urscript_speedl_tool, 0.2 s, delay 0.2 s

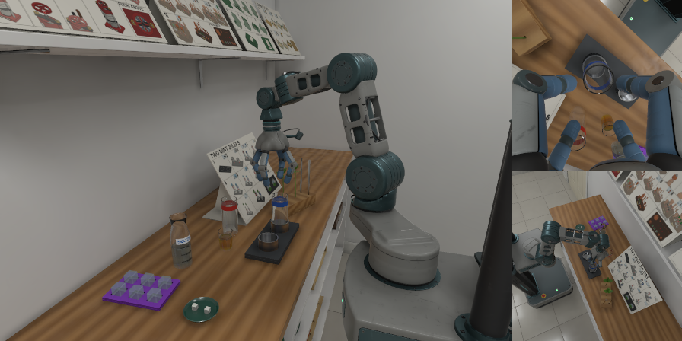R 53 356 1030, 3 100 -8, -50 -6 -87, 78, tips 0 -49 157, 48 0 157, 0 48 157, -48 0 157. Base. Camera 564, -1 31 95, 100 2 0

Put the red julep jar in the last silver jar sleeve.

speedl(in_tool([-0.198, 0.099, 0.025, 0.11, -0.08, 0.01]), a=5)
rq_move(131)
set_thumb([0.000, 0.000, 0.000])
set_index([0.000, 0.000, 0.000])
set_middle([0.000, 0.000, 0.000])
set_ring([0.000, 0.000, 0.000])
set_base([0.000, 0.000, 0.00])
